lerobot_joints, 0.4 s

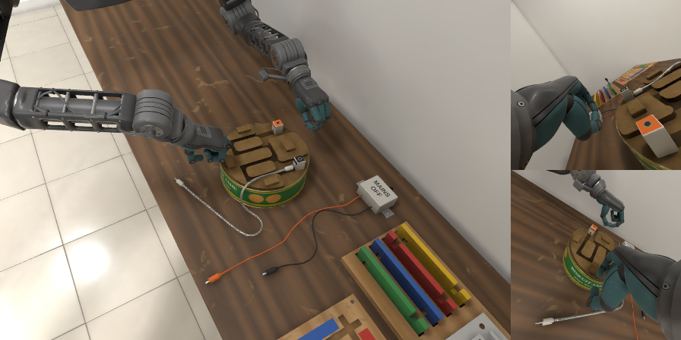R joints 66 40 -80 96 86 -54 -23, 524 -67 116, -3 -2 -100, 30 95 -3, 12, tips 17 28 107, 18 67 107, 6 44 74, -10 41 66. L joints 1 17 -9 110 12 -36 5, 602 206 114, 55 -11 -83, -81 16 -56, 0, tips 17 -39 106, 19 -51 108, 6 -44 69, -10 -41 61. Torso joints 397. Base. Camera 1042 -338 826, -48 38 -79, 60 80 3
{"right_j1.pos": 65.9, "right_j2.pos": 40.2, "right_j3.pos": -79.5, "right_j4.pos": 95.7, "right_j5.pos": 85.6, "right_j6.pos": -53.8, "right_j7.pos": -22.8, "right_grip.pos": 13, "right_thumb_x.pos": 17.3, "right_thumb_y.pos": 28.0, "right_thumb_z.pos": 106.7, "right_index_x.pos": 17.7, "right_index_y.pos": 66.7, "right_index_z.pos": 107.4, "right_middle_x.pos": 6.5, "right_middle_y.pos": 43.6, "right_middle_z.pos": 73.7, "right_ring_x.pos": -9.9, "right_ring_y.pos": 40.5, "right_ring_z.pos": 65.5, "left_j1.pos": 1.3, "left_j2.pos": 16.9, "left_j3.pos": -9.2, "left_j4.pos": 109.7, "left_j5.pos": 12.5, "left_j6.pos": -36.4, "left_j7.pos": 5.5, "left_grip.pos": 0, "left_thumb_x.pos": 17.4, "left_thumb_y.pos": -39.1, "left_thumb_z.pos": 106.2, "left_index_x.pos": 19.2, "left_index_y.pos": -50.8, "left_index_z.pos": 107.6, "left_middle_x.pos": 6.3, "left_middle_y.pos": -43.5, "left_middle_z.pos": 68.6, "left_ring_x.pos": -10.0, "left_ring_y.pos": -41.3, "left_ring_z.pos": 60.6, "t1.pos": 396.6, "forward.pos": 0.0, "left.pos": 0.0, "turn_left.pos": 0.0}

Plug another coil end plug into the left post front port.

{"right_j1.pos": 59.5, "right_j2.pos": 42.8, "right_j3.pos": -79.2, "right_j4.pos": 91.2, "right_j5.pos": 98.1, "right_j6.pos": -56.5, "right_j7.pos": -55.7, "right_grip.pos": 13, "right_thumb_x.pos": 17.6, "right_thumb_y.pos": 27.3, "right_thumb_z.pos": 106.6, "right_index_x.pos": 17.7, "right_index_y.pos": 66.6, "right_index_z.pos": 107.4, "right_middle_x.pos": 6.5, "right_middle_y.pos": 43.6, "right_middle_z.pos": 73.8, "right_ring_x.pos": -9.9, "right_ring_y.pos": 40.8, "right_ring_z.pos": 65.2, "left_j1.pos": 1.3, "left_j2.pos": 16.8, "left_j3.pos": -9.2, "left_j4.pos": 109.6, "left_j5.pos": 12.3, "left_j6.pos": -36.3, "left_j7.pos": 5.5, "left_grip.pos": 0, "left_thumb_x.pos": 17.2, "left_thumb_y.pos": -40.5, "left_thumb_z.pos": 105.3, "left_index_x.pos": 19.2, "left_index_y.pos": -49.8, "left_index_z.pos": 106.9, "left_middle_x.pos": 6.2, "left_middle_y.pos": -43.5, "left_middle_z.pos": 68.5, "left_ring_x.pos": -10.0, "left_ring_y.pos": -41.3, "left_ring_z.pos": 61.2, "t1.pos": 397.4, "forward.pos": 0.1, "left.pos": 0.0, "turn_left.pos": 0.0}
